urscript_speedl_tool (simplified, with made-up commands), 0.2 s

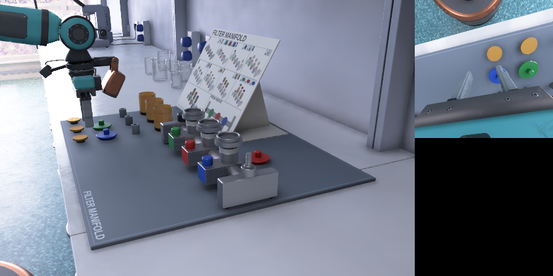R -323 312 1001, 0 100 -1, -39 1 92, 54. Base. Camera 391, -1 35 94, 100 2 0

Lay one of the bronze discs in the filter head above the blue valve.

speedl(in_tool([0.050, 0.077, 0.090, 0.00, 0.00, 0.00]), a=5)
rq_move(130)
set_base([0.000, 0.000, 0.00])
